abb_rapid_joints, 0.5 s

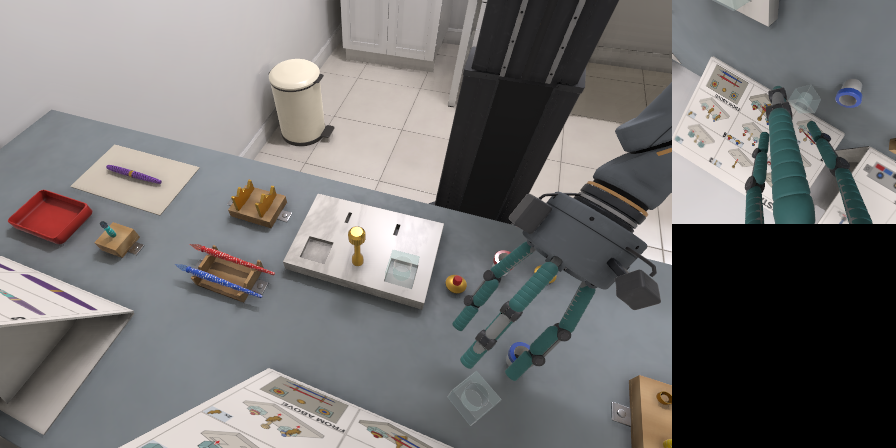R joints 27 -65 83 103 77 -57 113, 626 11 98, 64 -34 -69, -60 33 -72, 79. Torso joints 977. Camera 828 -68 571, -54 -27 -80, -37 93 -6
MoveAbsJ [26.8,-64.5,82.6,103.3,76.6,-57.3,112.7], vmax, fine, tool0;
g_MoveTo 78.9;
Set_torso [976.9];

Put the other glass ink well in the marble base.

MoveAbsJ [15.2,-52.8,88.5,89.8,88.7,-53.6,101.9], vmax, fine, tool0;
